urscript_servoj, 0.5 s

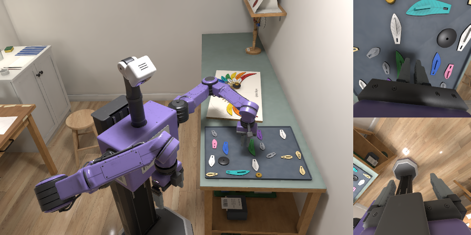R joints 152 51 65 112 -3 -125 100, 376 -196 1151, 0 0 -100, 0 -100 0, 94. L joints 90 95 96 126 54 118 -76, 373 393 933, 0 0 -100, -92 -38 0, 16. Torso joints 690. Base. Camera 791 -614 1893, -52 61 -59, 79 61 -6
servoj([2.6497, 0.8908, 1.1312, 1.9513, -0.0537, -2.1850, 1.7469]) # right
rq_move(0) # right
servoj([1.5729, 1.6638, 1.6825, 2.1993, 0.9469, 2.0508, -1.3306]) # left
rq_move(213) # left
set_torso([0.690])
set_base([0.000, 0.000, 0.0000])

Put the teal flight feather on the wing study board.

servoj([2.6528, 0.8881, 1.1308, 1.9463, -0.0473, -2.1895, 1.7478]) # right
servoj([1.5855, 1.3797, 1.6616, 2.1894, 0.9534, 2.0330, -1.9406]) # left
set_torso([0.688])
set_base([0.000, 0.000, -0.0001])
